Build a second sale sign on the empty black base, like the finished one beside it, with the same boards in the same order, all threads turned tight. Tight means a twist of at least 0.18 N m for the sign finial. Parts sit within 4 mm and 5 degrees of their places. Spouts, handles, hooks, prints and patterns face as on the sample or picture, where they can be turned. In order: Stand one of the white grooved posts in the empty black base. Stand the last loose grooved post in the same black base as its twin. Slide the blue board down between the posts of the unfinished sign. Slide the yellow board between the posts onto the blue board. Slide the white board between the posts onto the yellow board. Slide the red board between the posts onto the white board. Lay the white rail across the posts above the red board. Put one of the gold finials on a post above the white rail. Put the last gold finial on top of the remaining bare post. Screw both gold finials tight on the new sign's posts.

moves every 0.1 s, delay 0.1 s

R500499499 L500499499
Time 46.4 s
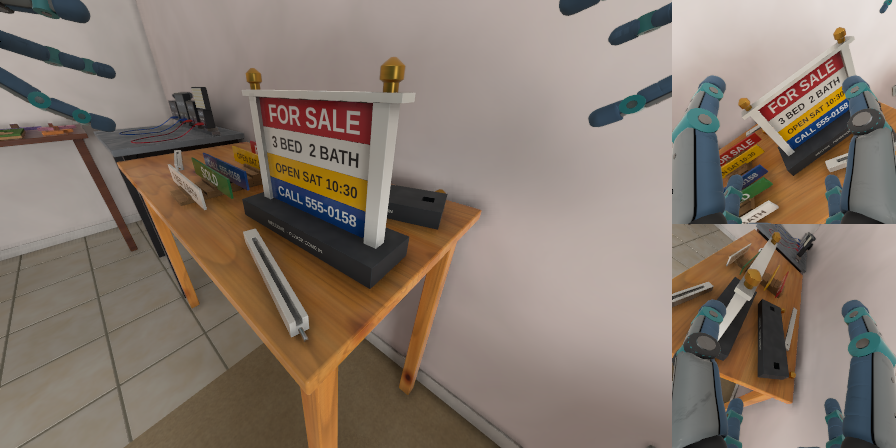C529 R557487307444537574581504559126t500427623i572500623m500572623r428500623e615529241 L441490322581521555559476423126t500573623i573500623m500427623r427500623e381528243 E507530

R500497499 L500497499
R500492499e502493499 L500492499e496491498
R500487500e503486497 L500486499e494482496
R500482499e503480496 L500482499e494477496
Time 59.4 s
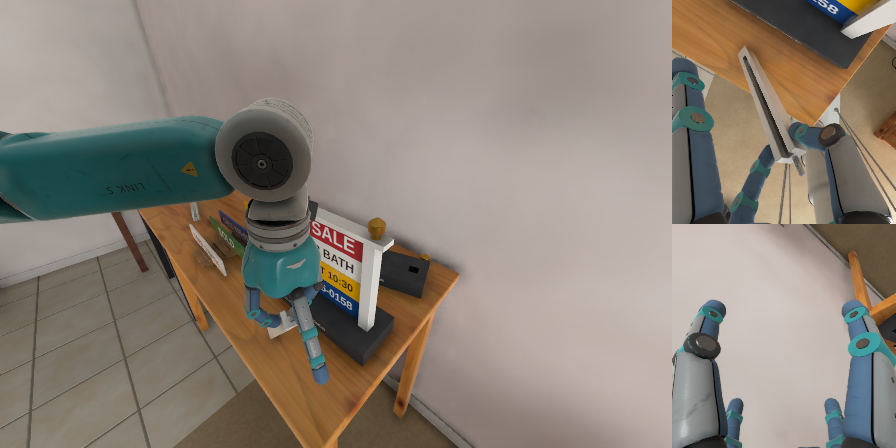C529 R618518294529587540438485577126t500427623i572500623m500572623r428500623e650479218 L488561302496600507585500553019t500516624i591500613m500483624r409500613e419513288 E507530

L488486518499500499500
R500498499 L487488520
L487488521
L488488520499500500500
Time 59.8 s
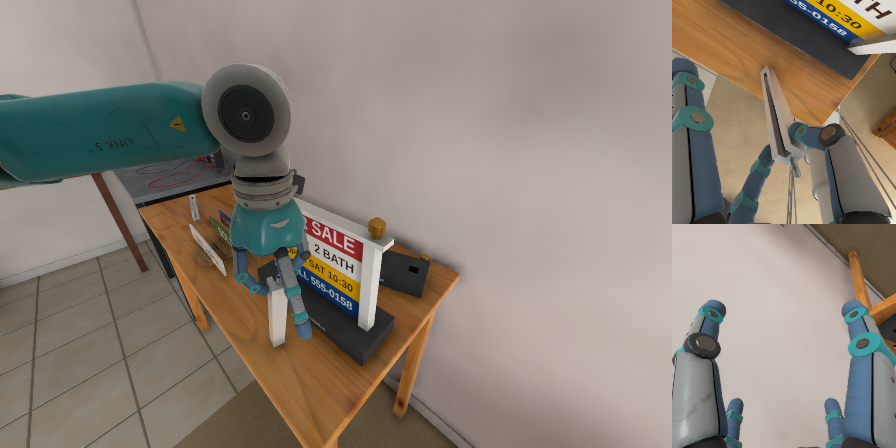C529 R618518294529587540438485577126t500427623i572500623m500572623r428500623e650479218 L483555310496600505585500553019t500516624i591500613m500483624r409500613e415508290 E507530

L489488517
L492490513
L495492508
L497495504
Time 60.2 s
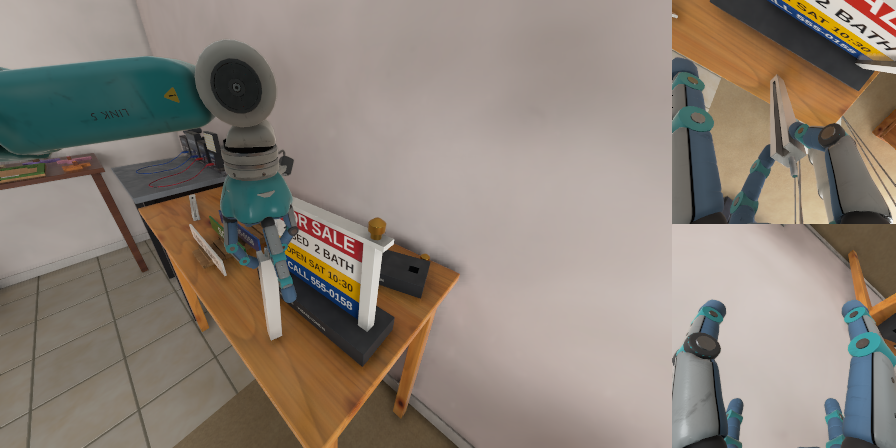C530 R618517294529587540438485577126t500427623i572500623m500572623r428500623e650479218 L478551318496600504585501553019t500516624i591500613m500483624r409500613e412504291 E507530

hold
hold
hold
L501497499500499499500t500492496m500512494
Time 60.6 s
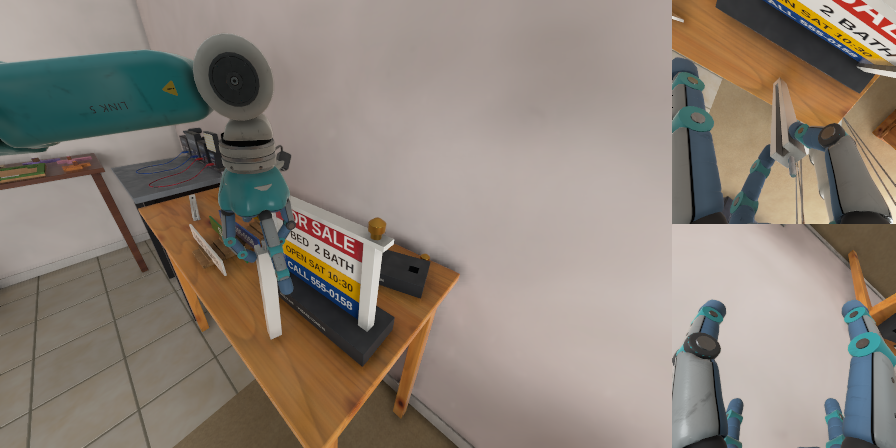C530 R618517294529587540438485577126t500427623i572500623m500572623r428500623e650479218 L478550319496600504585501553019t500516624i591500613m500483624r409500613e412503291 E507530

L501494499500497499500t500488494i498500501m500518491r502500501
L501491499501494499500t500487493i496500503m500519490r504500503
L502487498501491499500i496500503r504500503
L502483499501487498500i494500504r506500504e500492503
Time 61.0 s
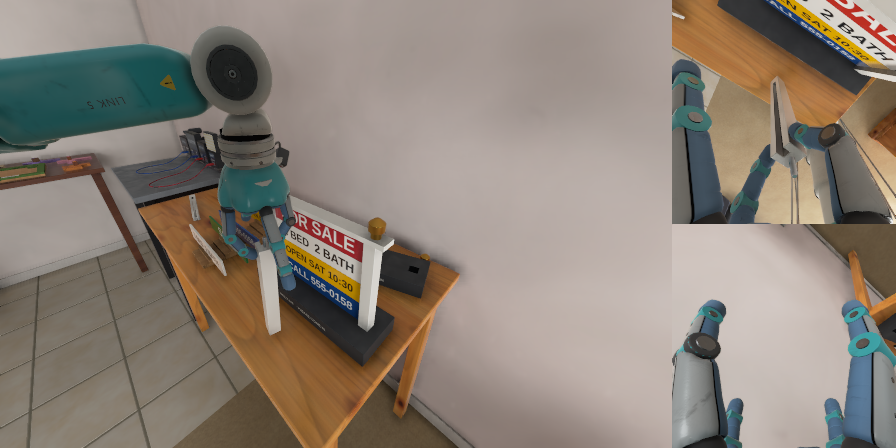C530 R618517294529587540438485577126t500427623i572500623m500572623r428500623e650479218 L478548319498600505582499557018t500515624i589500615m500484624r411500615e412503291 E507530

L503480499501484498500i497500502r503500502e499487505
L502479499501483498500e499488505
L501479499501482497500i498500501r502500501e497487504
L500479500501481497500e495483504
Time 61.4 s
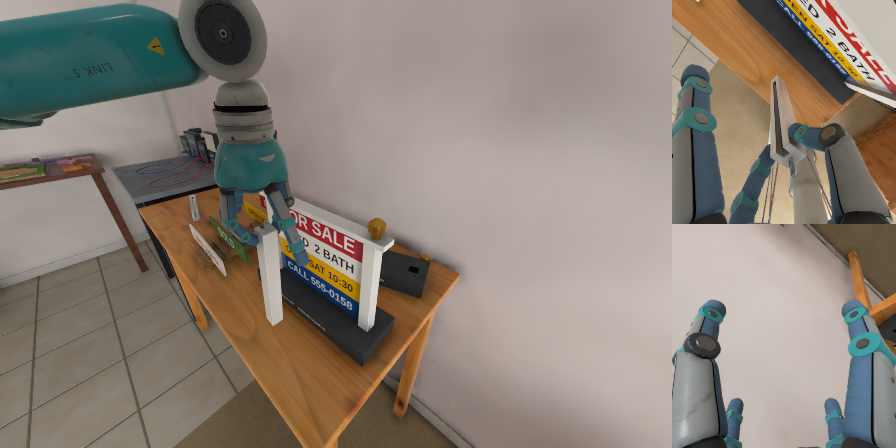C530 R618518294529587540438485577126t500427623i572500623m500572623r428500623e650479218 L479540319500600506566496575018t500515623i585500618m500484624r415500618e411497293 E507530

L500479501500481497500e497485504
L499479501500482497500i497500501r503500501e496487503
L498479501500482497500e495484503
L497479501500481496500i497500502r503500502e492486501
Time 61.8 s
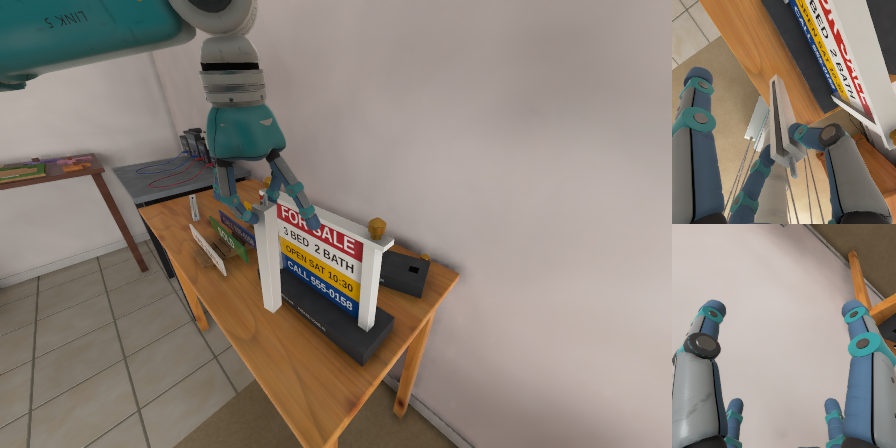C530 R618518294529587540438485577126t500427623i572500623m500572623r428500623e650479218 L479532319503600507545493589018t500515623i582500619m500484624r418500619e410492295 E507530

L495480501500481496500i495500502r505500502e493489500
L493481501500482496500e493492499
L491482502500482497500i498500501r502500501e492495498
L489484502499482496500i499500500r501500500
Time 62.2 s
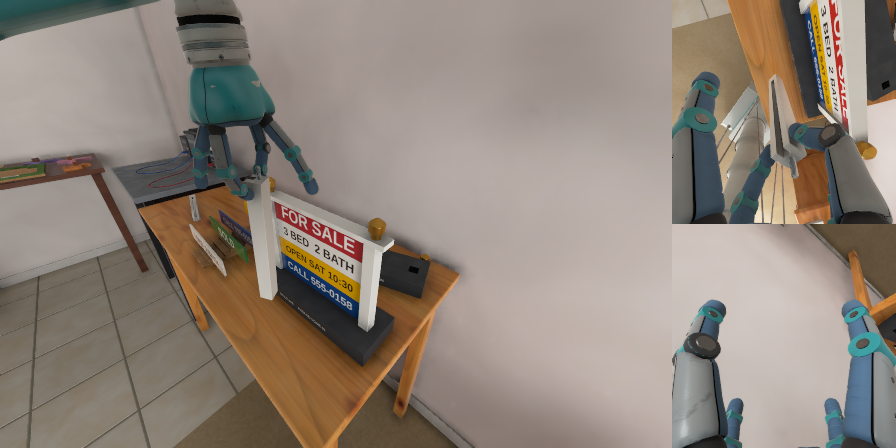C529 R618518294529587540438485577126t500427623i572500623m500572623r428500623e650479218 L477524320507599508518491598018t500515623i576500622m500484624r424500622e406487295 E507530

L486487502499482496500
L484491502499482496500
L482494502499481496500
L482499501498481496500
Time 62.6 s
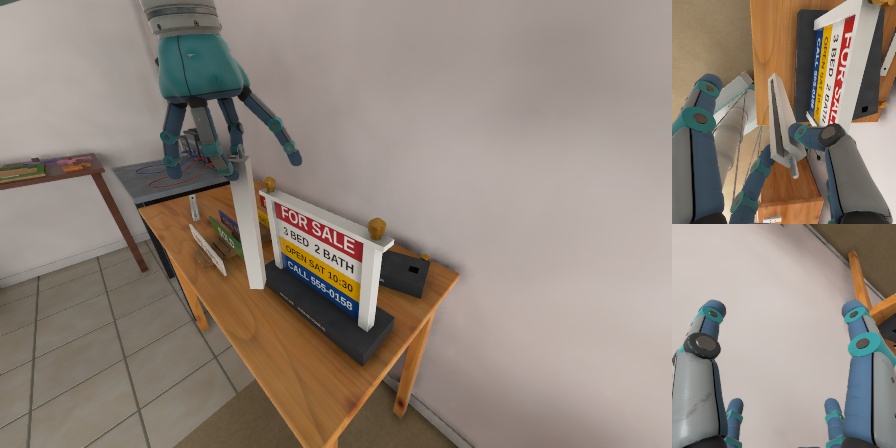C530 R618518294529587540438485577126t500427623i572500623m500572623r428500623e650479218 L472519321510599509490492599018t500515623i575500622m500484624r425500622e401486293 E507530

L482503500498482496500
L484506500498483496500
L486507500499484496500
L489508499499487496500
